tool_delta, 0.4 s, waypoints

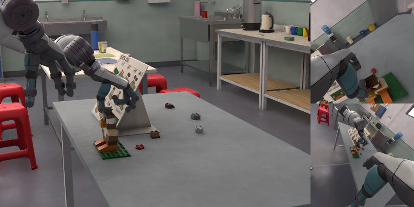R -275 259 1267, 1 100 0, 43 0 90, 119, tips 21 -14 152, 30 130 154, 6 130 155. L -139 426 1744, 4 100 0, -95 4 -30, 27, tips 22 -26 131, 24 -94 138, 9 -55 93. Base. Camera 554, 0 22 98, 100 2 0

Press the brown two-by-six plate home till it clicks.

R496502500500500500500t500500500i500500500m500500500 L499497516503499500511t500511510i500500500m500501500 B500500500
